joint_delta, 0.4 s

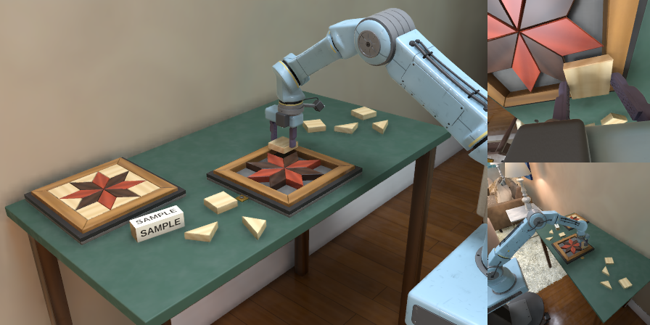R joints 1 52 -8 71 -11 68 -118, 695 -58 61, 0 0 -100, 100 -1 0, 57. Torso joints 462. Base. Camera -182 957 659, 65 -62 -44, -70 -71 -4

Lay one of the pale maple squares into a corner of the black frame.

R496502502503501495505490 B500500500
